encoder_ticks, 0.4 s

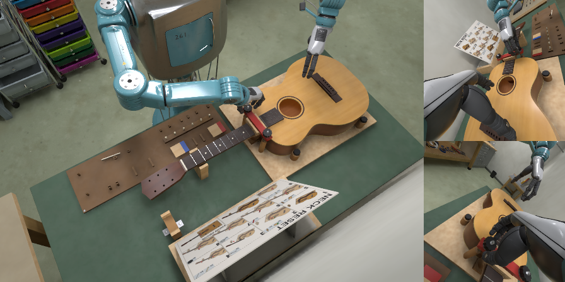R joints 95 19 -93 86 105 -53 -28, 477 39 160, 0 0 -100, 1 100 0, 39, tips 15 20 124, 24 74 125, 6 73 126. L joints 80 76 -63 113 96 -65 -9, 461 303 229, 0 0 -100, -71 71 0, 96, tips 15 12 123, 21 -106 124, 4 -106 125. Torso joints 316. Base. Camera 919 -389 1089, -38 24 -89, 52 85 0
3125,2261,992,3025,3241,1447,1726,39,15,20,124,24,74,125,6,73,126,2957,2910,1331,3336,3139,1311,1944,96,15,12,123,21,-106,124,4,-106,125,316,0,0,2048

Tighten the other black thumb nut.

3083,2199,1059,2885,3345,1288,1411,34,15,24,124,24,70,125,6,68,125,2957,2909,1330,3336,3139,1311,1944,96,15,12,123,21,-106,124,4,-106,125,316,0,0,2048
